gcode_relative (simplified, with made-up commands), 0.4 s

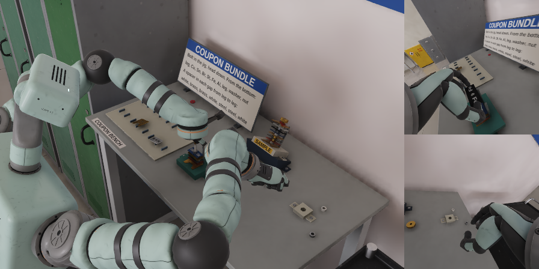R 570 -308 155, 29 25 -93, 65 -76 0, 11, tips 15 23 90, 14 56 91, 5 37 62. L 582 2 105, 43 2 -90, 2 -100 -2, 27, tips 14 -13 91, 13 -67 91, 5 -38 53. Base. Camera -45 -854 937, 48 63 -61, 80 -60 0

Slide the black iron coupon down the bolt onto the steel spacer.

T1 G91 G1 X0.0 Y0.0 Z0.0 A0.0 B0.0 C0.0 S10.4
T2 G91 G1 X-0.1 Y0.3 Z-12.5 A0.0 B-0.2 C0.0 S11.7
